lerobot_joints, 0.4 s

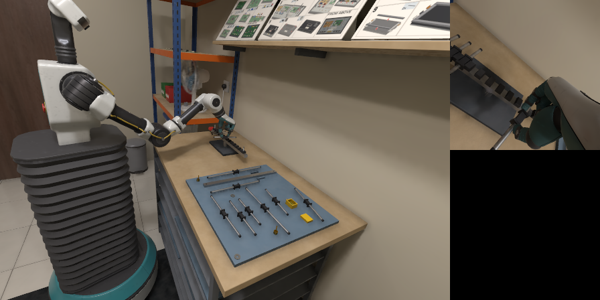R joints 50 -4 78 -8 -88 8, 660 -206 121, -1 0 -100, 99 -14 -1, 16, tips 15 25 124, 15 67 125, 7 45 63, -10 43 56, -22 42 51. Torso joints 329. Base. Camera -63 -1043 542, 60 68 -42, 78 -62 9
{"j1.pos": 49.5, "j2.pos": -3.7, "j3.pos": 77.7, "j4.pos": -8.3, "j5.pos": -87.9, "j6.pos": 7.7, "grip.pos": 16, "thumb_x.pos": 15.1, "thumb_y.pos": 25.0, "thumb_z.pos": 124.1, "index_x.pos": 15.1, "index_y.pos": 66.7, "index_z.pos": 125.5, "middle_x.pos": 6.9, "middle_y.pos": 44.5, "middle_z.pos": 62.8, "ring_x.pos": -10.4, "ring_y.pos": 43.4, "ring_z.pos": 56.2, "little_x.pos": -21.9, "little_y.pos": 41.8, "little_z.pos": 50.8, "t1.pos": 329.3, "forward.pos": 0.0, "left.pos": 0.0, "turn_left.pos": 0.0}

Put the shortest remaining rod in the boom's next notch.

{"j1.pos": 58.9, "j2.pos": -9.5, "j3.pos": 57.5, "j4.pos": -4.9, "j5.pos": -76.3, "j6.pos": -0.3, "grip.pos": 0, "thumb_x.pos": 16.1, "thumb_y.pos": 37.2, "thumb_z.pos": 121.5, "index_x.pos": 17.0, "index_y.pos": 54.5, "index_z.pos": 122.4, "middle_x.pos": 6.9, "middle_y.pos": 44.5, "middle_z.pos": 62.7, "ring_x.pos": -10.6, "ring_y.pos": 43.6, "ring_z.pos": 56.2, "little_x.pos": -21.5, "little_y.pos": 41.8, "little_z.pos": 50.7, "t1.pos": 329.3, "forward.pos": 0.0, "left.pos": 0.0, "turn_left.pos": 0.0}
